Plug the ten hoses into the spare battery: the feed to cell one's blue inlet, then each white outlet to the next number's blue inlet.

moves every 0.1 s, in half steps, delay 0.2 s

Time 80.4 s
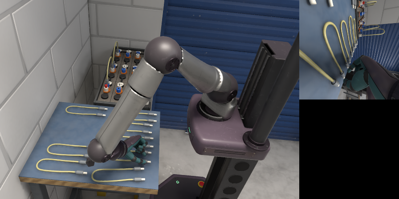C538 R506691404572570497505500600012t515528624i515566625m507544574r490541566l479539560e512577397

R503516502
hold
hold
hold
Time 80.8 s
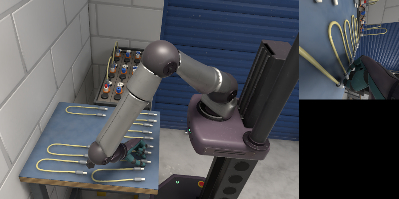C538 R506695404571570496505500600012t515528624i515566625m507544574r490541566l479539560e510579396

hold
R502498501t500504500i500496500
hold
Rt500504500i500496500
Rt500504500i500496500
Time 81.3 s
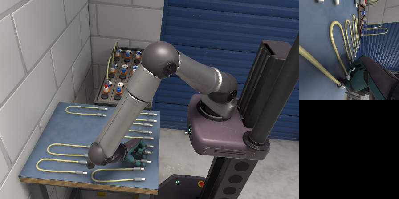C538 R506695404571570496505500600009t515530624i515564625m507544574r490541566l479539560e510580396

Rt500504500i500496500
Rt500504500i500495500
Rt501503499i501496499m500500499r500500499
Rt501509497i502491497m500500497r500500497l500500498
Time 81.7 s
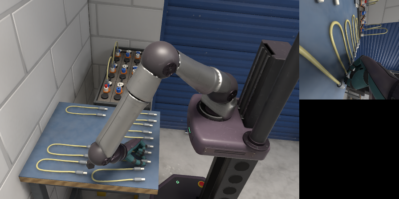C538 R506695404571570496505500600004t515533625i515560626m507544574r490541566l479539560e510580396

Rt502514495i503486494l501500497
Rt501515495m500500497r500500497
Rt501515495i502485494m500500497r500500497l501501497
Ri502485495m500500497r500500497
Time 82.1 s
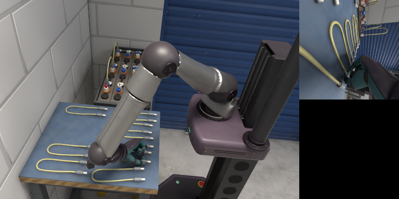C538 R506695404571570496505500600002t515534624i516559625m507544572r490540564l479539557e510580396

R502496501t502517494i502483494m500500497r500500497l500500498
R504484498500498503500t503518493i503482493m500500497r500500497l500500498
R505468496501496506500m500500497l500500498
R506450495500494510500m500500497r500501497l500501498
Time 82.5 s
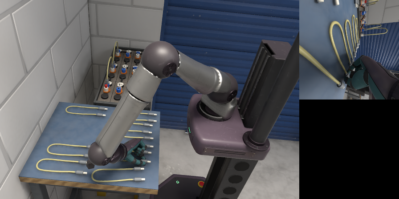C538 R506695404571570496505500600002t515535624i516559625m507544568r490540560l479540555e510580396

R506434495498494513500m500500497l500501498
R503424500498492516500t502518494m500500497
R498416503496492519500m500501498r500501499l500501499
R493410510496492522500
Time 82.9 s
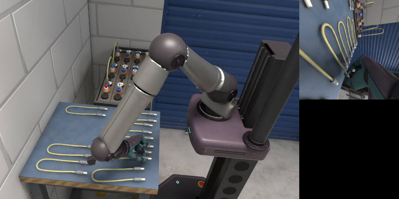C538 R507688403568574498503500600002t515535624i517559625m507544564r490541557l478541552e515574396

R488404516493492525500
R482396527490490530500r499501499
R476390535487490533500
R471384545485490536500
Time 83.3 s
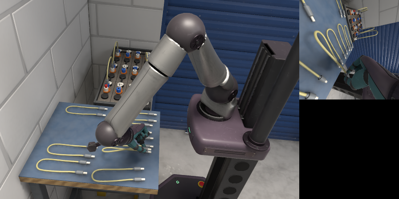C538 R505675404559581499498503600002t515535624i517559625m507545563r490542557l478542551e525562400

R465382556483490540500
R462388569481488541500
R462396584481488541500
R460404605481488541500
